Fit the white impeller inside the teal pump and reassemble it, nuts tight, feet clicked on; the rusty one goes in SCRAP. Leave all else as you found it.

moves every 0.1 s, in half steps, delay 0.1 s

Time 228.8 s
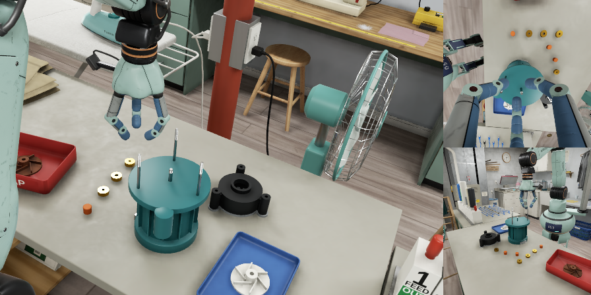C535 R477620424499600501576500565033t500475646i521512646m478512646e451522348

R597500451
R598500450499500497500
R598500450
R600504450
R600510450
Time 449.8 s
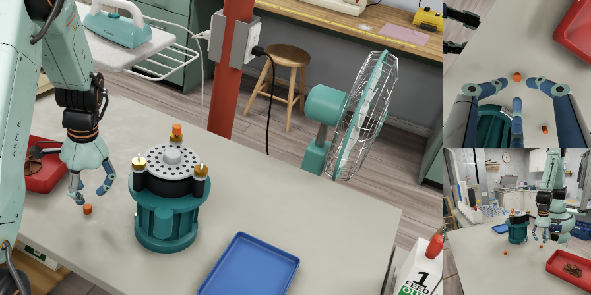C535 R448668430500600500522500598037t500473647i523513647m477513646e446538375

hold
hold
R500508500t500501500i499500500m501500500
R498520499t500505499i494497498m506497498
R498536499t500503500i498499500m502499500
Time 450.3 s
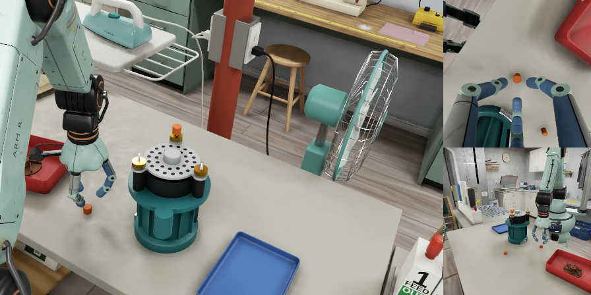C535 R448670430500600500521500598037t500473647i523513647m477513646e446538376

R499546502t500506498i493496497m507496497
R499538502t500499501i501501501m499501501
R500526500t500499501m499501501
R501514498t500498501
hold
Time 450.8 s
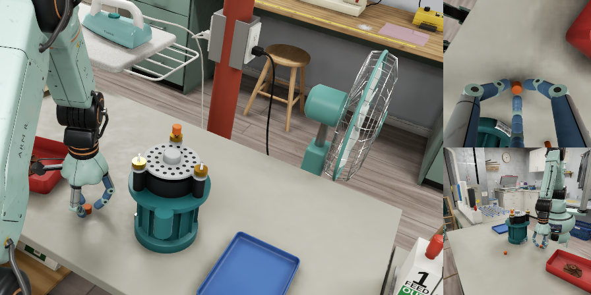C535 R447679430500600499521501598030t500477647i520512646m480512646e446544382

hold
hold
Rt500505500i496497500m504498500
hold
Rt500505500i496497500m504497500
Rt500505500i496497500m504497500
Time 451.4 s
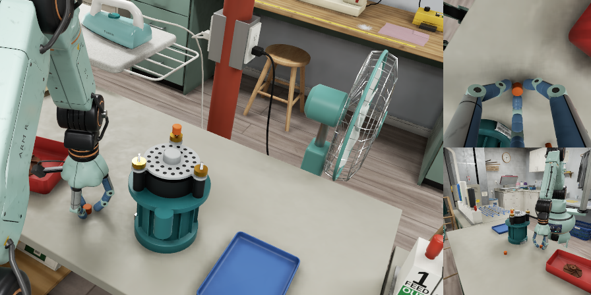C535 R447680430500600500521500598024t500481647i518510647m483510646e446544382

Rt500505500i496498500m504497500
Rt500505500i495498500m504498500
Rt500505500i495498500m504498500
Rt500503498i496498498m504498498
Rt500506496i491494494m509494494
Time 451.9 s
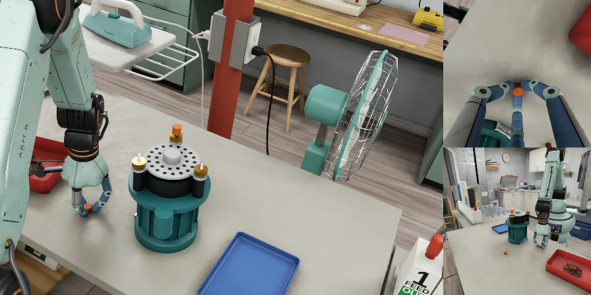C535 R447679430500600500521500598015t500486648i514508648m486508647e446544382

Rt500510494i486491491m514492491
R500494500i487492492
R500484500i487493493m512493493
R500462500
R500438500
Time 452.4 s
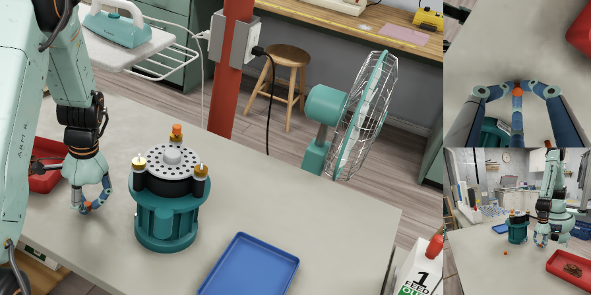C535 R447677430500600500521500598012t500486646i513507646m488507646e446543381

R500418500
R498406499
R500400500500500500500
R501398498
R501398498
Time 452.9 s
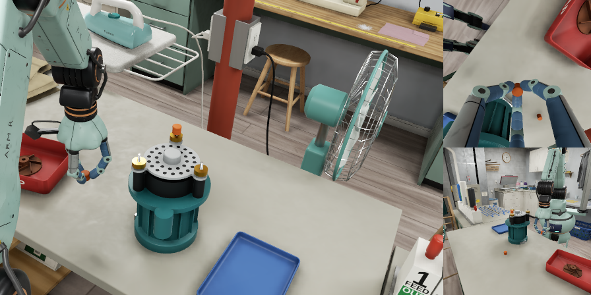C535 R447653430500600500521500598012t500486646i513507646m488507646e446532367

R500398500
R505398498
R518402491
R538416482
R561438470
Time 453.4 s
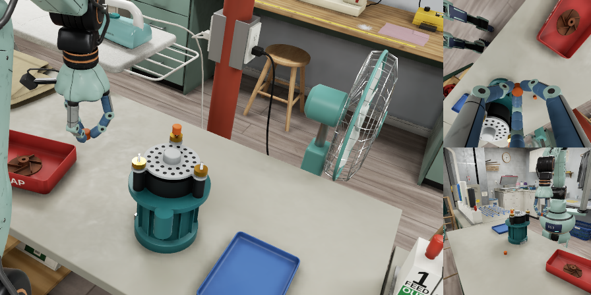C535 R450626429500600500521500598012t500486646i513507646m488507646e446524352

R578462459
R587484456
R587498456
R579504462
R559510472
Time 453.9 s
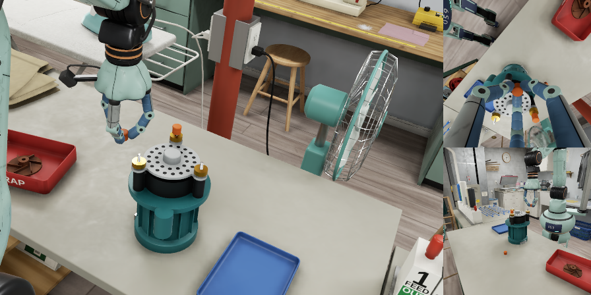C535 R471619418499600500521500598012t500486646i513507646m488507646e448520342

R529520485
R510520495
hold
R500502500i486494493m511493494
hold
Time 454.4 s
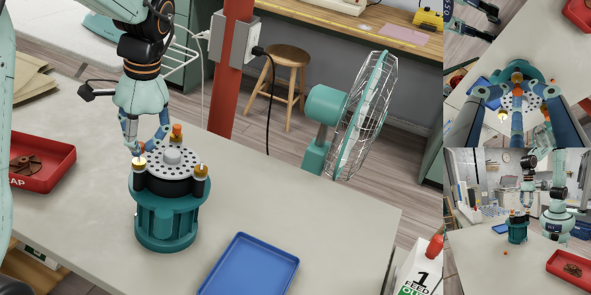C535 R477622415500600500521500598012t500486646i513507646m488507646e449520342

hold
R500502500
hold
R500504500
R500506500
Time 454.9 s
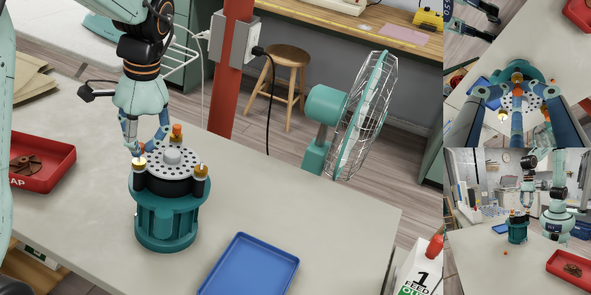C535 R477622414500600500521500598012t500486646i513507646m487507646e449520342

R500508500
R500510500
R500510500
R500510500
R500510500
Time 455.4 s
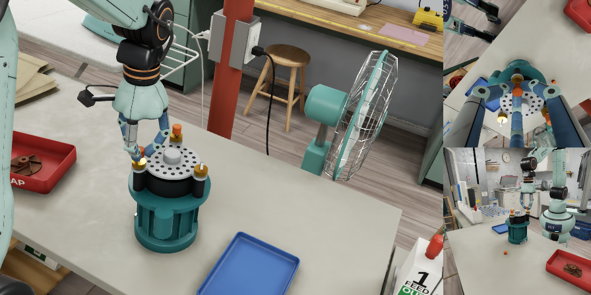C535 R477625414500600500521500598012t500486646i513507646m487507646e450520343

R500510500
R500508500
R500500500
hold
Rt500510495i488492493
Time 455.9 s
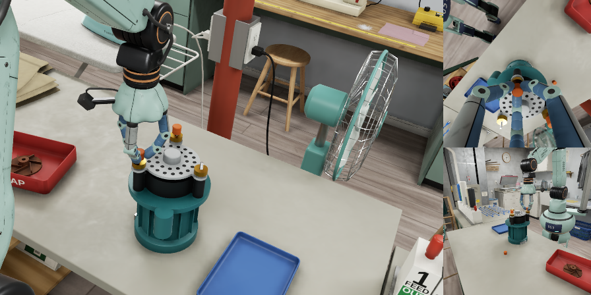C535 R477626414500600500521500598012t500486646i513507646m487507646e450520343

hold
hold
hold
Ri488493493m511493494
Rt500505498i494497497m505497498
Rt500499500i501500500m499500500
